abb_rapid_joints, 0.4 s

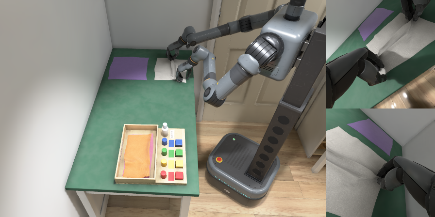R joints 53 23 -64 59 48 -39 20, 702 -39 16, 0 0 -100, 86 51 0, 0, tips 18 46 120, 25 60 124, 6 62 124, -13 56 121. L joints 21 24 -52 99 1 -91 87, 517 86 19, -11 -6 -99, -86 -50 12, 20, tips 17 -28 124, 25 -65 124, 6 -65 125, -14 -66 121. Torso joints 709. Base. Camera -152 1176 1051, 42 -55 -72, -79 -61 0
T_ROB_R: MoveAbsJ [52.6,23.1,-63.9,59.2,48.2,-38.8,19.8], vmax, fine, tool0;
T_ROB_R: g_MoveTo 0.0;
T_ROB_R: Set_thumb [17.6,45.7,120.0];
T_ROB_R: Set_index [24.7,60.2,123.9];
T_ROB_R: Set_middle [5.6,61.7,123.9];
T_ROB_R: Set_ring [-13.4,56.4,121.3];
T_ROB_L: MoveAbsJ [21.5,23.7,-52.2,99.3,1.4,-91.3,87.0], vmax, fine, tool0;
T_ROB_L: g_MoveTo 19.9;
T_ROB_L: Set_thumb [17.1,-28.4,123.7];
T_ROB_L: Set_index [25.2,-65.0,124.3];
T_ROB_L: Set_middle [5.6,-64.7,124.5];
T_ROB_L: Set_ring [-14.2,-65.7,121.2];
Set_torso [709.0];
Set_base [0.0,0.0,0.0];

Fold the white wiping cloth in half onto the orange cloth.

T_ROB_R: MoveAbsJ [52.5,22.9,-64.1,58.7,48.7,-38.9,19.5], vmax, fine, tool0;
T_ROB_R: Set_thumb [20.7,67.9,107.9];
T_ROB_R: Set_index [23.8,43.7,117.6];
T_ROB_R: Set_middle [5.6,51.1,119.9];
T_ROB_R: Set_ring [-13.6,57.0,121.3];
T_ROB_L: MoveAbsJ [20.9,23.4,-52.6,100.0,1.1,-91.9,87.3], vmax, fine, tool0;
T_ROB_L: g_MoveTo 19.8;
T_ROB_L: Set_thumb [17.2,-28.5,123.0];
T_ROB_L: Set_index [25.0,-65.4,124.5];
T_ROB_L: Set_middle [5.6,-65.0,124.2];
T_ROB_L: Set_ring [-14.7,-65.6,121.2];
